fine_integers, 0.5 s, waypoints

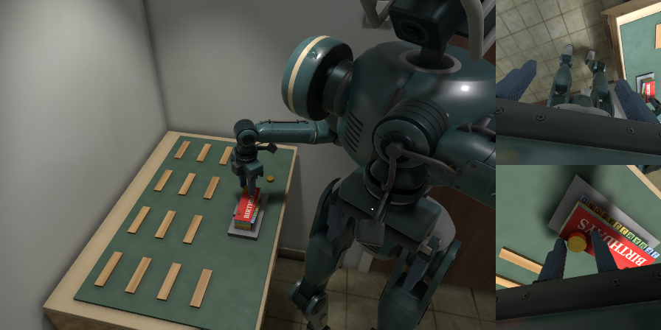R 94 -396 85, 0 1 -100, 19 98 0, 35. L 339 98 438, 0 0 -100, 0 -100 0, 110. Base. Camera 678 199 862, -54 -55 -64, -70 71 -2
9418,-39644,8494,-3039,-31238,-83,3542,33868,9826,43811,31412,0,6,11000,0,0,0

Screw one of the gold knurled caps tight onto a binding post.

9367,-39868,8586,14243,-28063,-93,3542,33866,9827,43783,31415,-1,1,11000,-14,5,1
